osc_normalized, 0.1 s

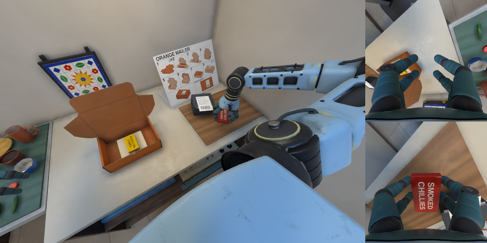R 293 -470 89, 0 0 -100, 78 63 0, 50, tips 19 -33 131, 19 33 131, -19 33 131, -19 -33 131. L 470 260 201, 0 -26 -97, 64 74 -20, 30, tips 19 23 131, 19 -23 131, -19 -23 131, -19 23 131. Base. Head -40 52. Camera 110 -49 579, 47 -39 -79, -64 -77 0

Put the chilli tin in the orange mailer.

[0.071, 0.092, 0.078, -0.001, -0.002, 0.087, 0.37, 0.000, 0.000, 0.000, 0.000, 0.000, 0.000, 0.000, 0.000, 0.000, 0.000, 0.000, 0.000, -0.002, 0.000, 0.001, 0.000, 0.000, 0.000, 0.47, 0.000, 0.000, 0.000, 0.000, 0.000, 0.000, 0.000, 0.000, 0.000, 0.000, 0.000, 0.000, 0.000, 0.000, 0.000, 0.000, 0.000]
